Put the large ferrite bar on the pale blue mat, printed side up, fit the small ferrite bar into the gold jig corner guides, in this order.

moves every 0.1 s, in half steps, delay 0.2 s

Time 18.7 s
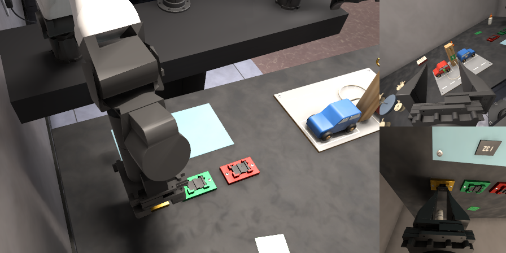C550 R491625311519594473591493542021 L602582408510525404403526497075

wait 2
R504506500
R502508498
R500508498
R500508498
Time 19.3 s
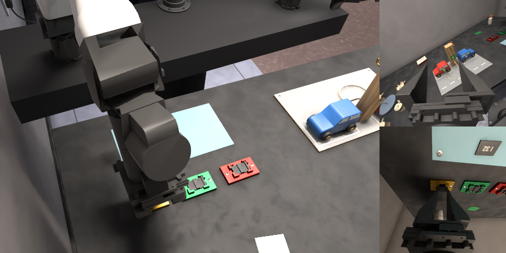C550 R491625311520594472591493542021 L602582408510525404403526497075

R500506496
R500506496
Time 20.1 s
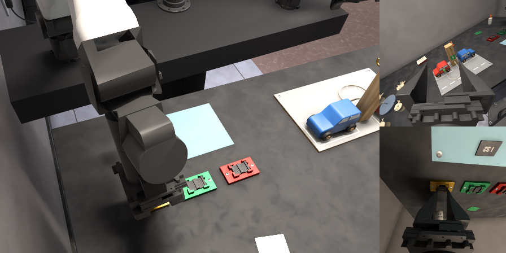C550 R491626311521594473591492541021 L602582408510525404403526497075

hold
hold
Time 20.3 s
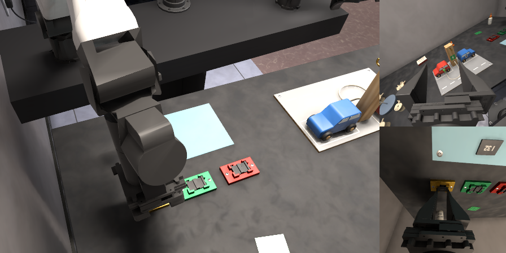C550 R491626311521594473591492541021 L602582408510525404403526497075

hold
hold
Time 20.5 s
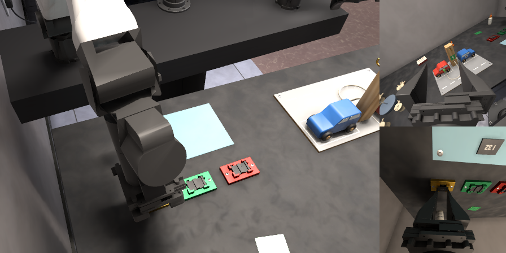C550 R491626311521594473591491541021 L602582408510525404403526497075

hold
R493500495
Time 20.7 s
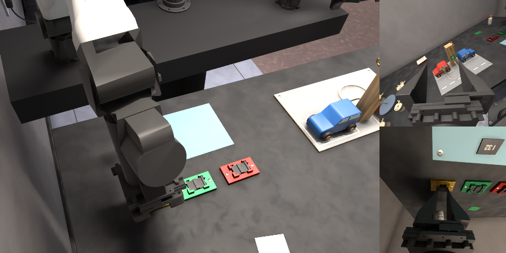C550 R491626311521594473591491541021 L602582408510525404403526497075

R489498495
R488496497
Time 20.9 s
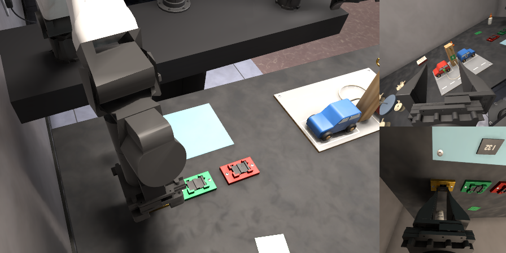C550 R491626311521594473591491541021 L602582408510525404403526497075

R486496498
R489498495
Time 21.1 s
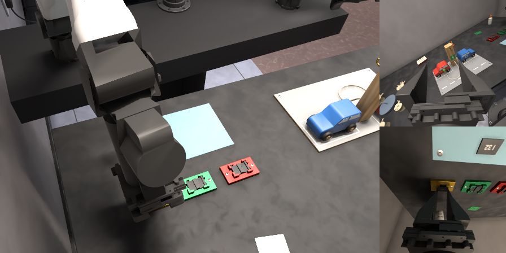C550 R491626311521594474591491541021 L602582408510525404403526497075

R491500493
R493504489
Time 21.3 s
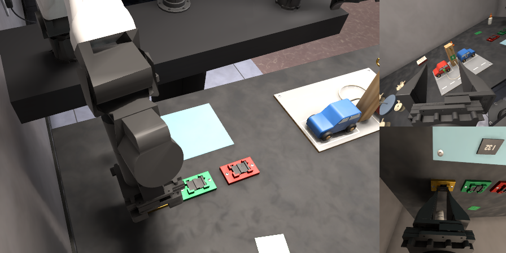C550 R491626311522594474591490541021 L602582408510525404403526497075

R492504487
R492506487
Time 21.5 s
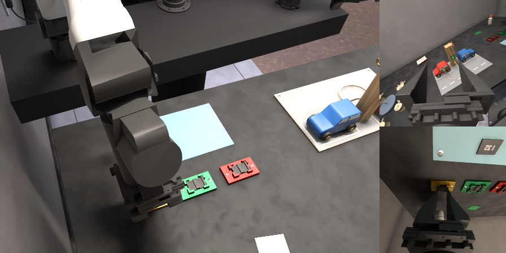C550 R491626311523594474590490541021 L602582408510525404403526497075

hold
hold
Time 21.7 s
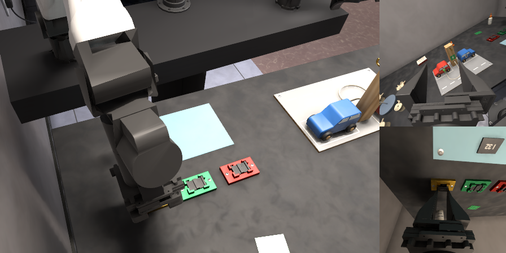C550 R491626310523594474590490542021 L602582408510525404403526497075

hold
hold
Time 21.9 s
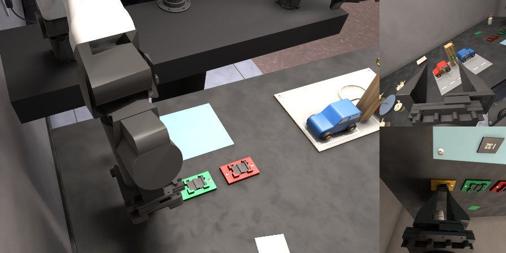C550 R491626310523594475590489541021 L602582408510525404403526497075

R497504492491500509500
R501504494485500512500
R504506496482502514500
R501508494481504512500
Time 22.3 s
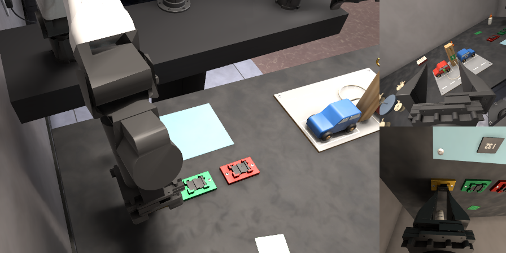C550 R491626310522594474590490542021 L602582408510525404403526497075

R502506498483506508500
R502506502484506504500
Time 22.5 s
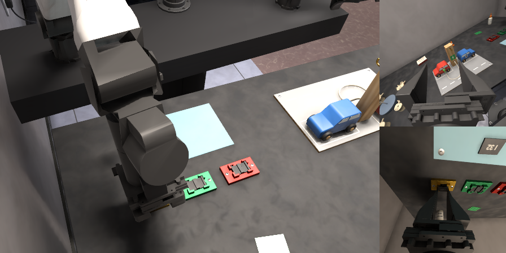C550 R491626310518594470590496543021 L602582408510525404403526497075

hold
R502504502
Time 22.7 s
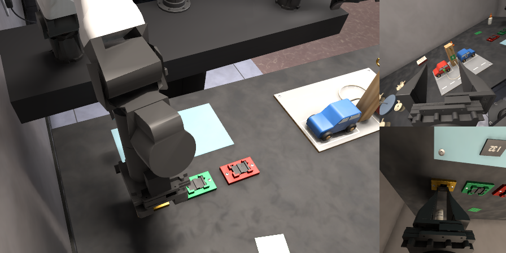C550 R491626310516593467591499542021 L602582408510525404403526497075

R502502502498504500500
R502498502
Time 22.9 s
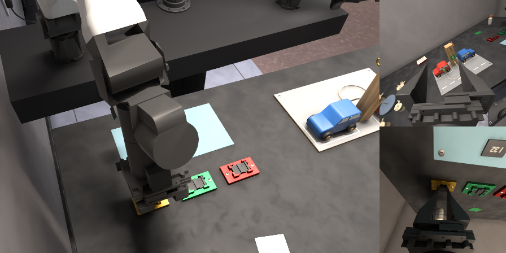C550 R491626310515592463591501541021 L602582408510525404403526497075

hold
hold
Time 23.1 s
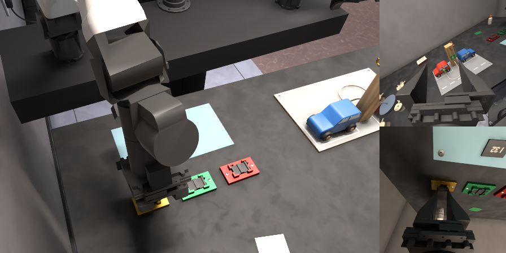C550 R491626310515591462591502541021 L602582408510525404403526497075

hold
R500500502502502498518
hold
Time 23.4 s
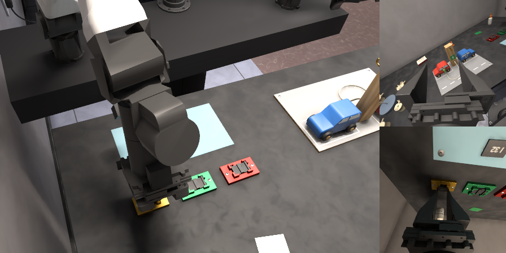C550 R491626310515591462591502541021 L602582408510525404403526497075

hold
hold
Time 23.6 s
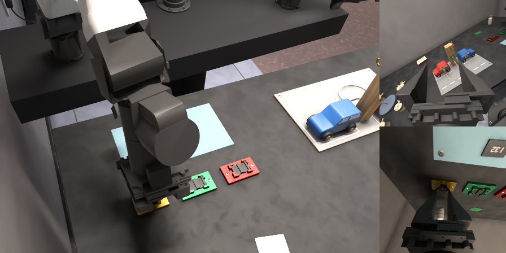C550 R491626310515591462591502541036 L602582408510525404403526497075

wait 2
R501486508502502500500
R498472514
R493448523
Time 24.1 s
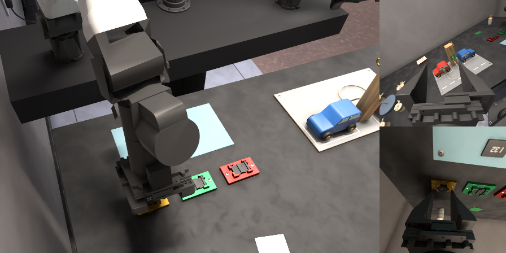C550 R491626310515591462591502541039 L602582408510525404403526497075

R488430532
R483418542
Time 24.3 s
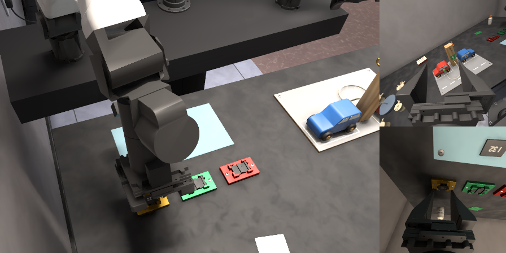C550 R491624311515591462591502541039 L602582408510525404403526497075

R477414549
R478426551
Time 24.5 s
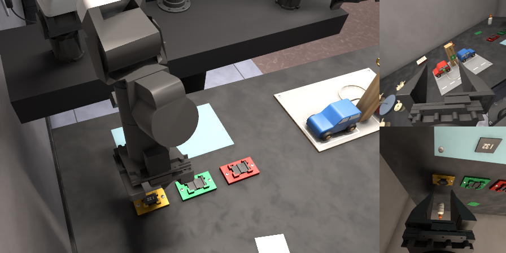C550 R491618312516591461591501541039 L602582408510525404403526497075

R477446549
R481470541
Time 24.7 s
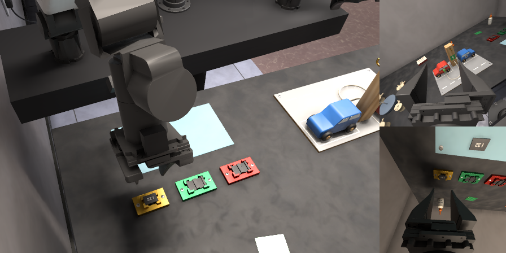C550 R490610315517590460591501541039 L602582408510525404403526497075

R485486528
hold
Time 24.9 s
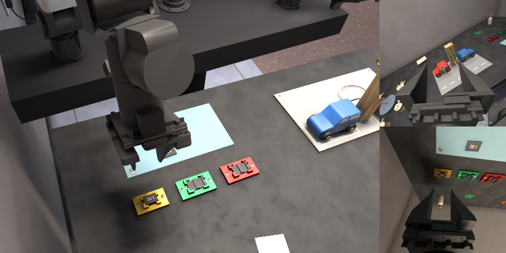C550 R489607317517590461591501541039 L602582408510525404403526497075

hold
hold
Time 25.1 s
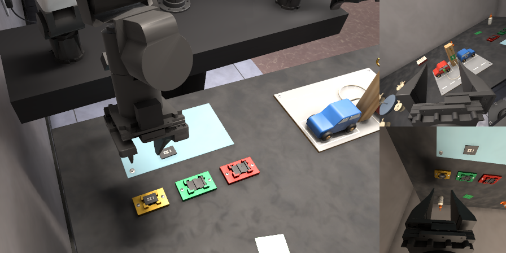C550 R488606319516591462591501541039 L602582408510525404403526497075

hold
hold
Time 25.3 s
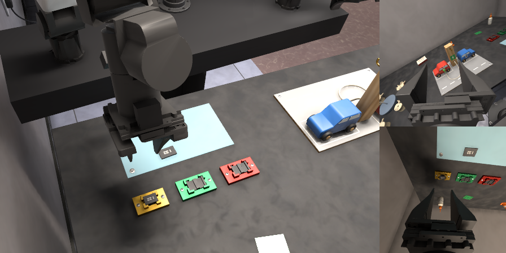C550 R488606320516591463591501541039 L602582408510525404403526497075

hold
hold
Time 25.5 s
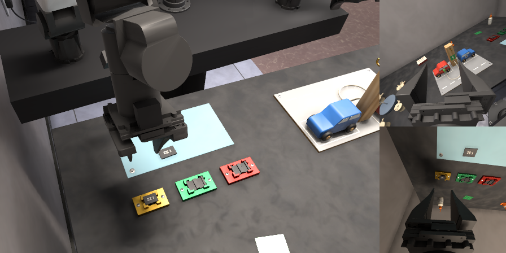C550 R488606320515592463591501541039 L602582408510525404403526497075

hold
hold
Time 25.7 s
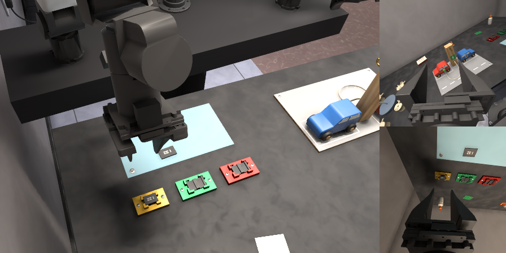C550 R488606320515592463591501541039 L602582408510525404403526497075

hold
hold
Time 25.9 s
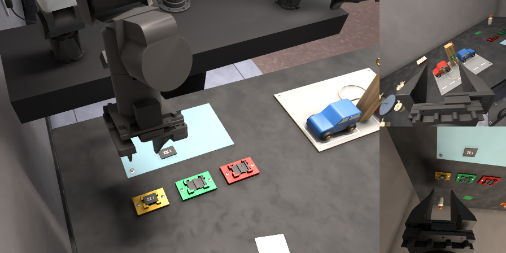C550 R488606320515592463591501541039 L602582408510525404403526497075

done
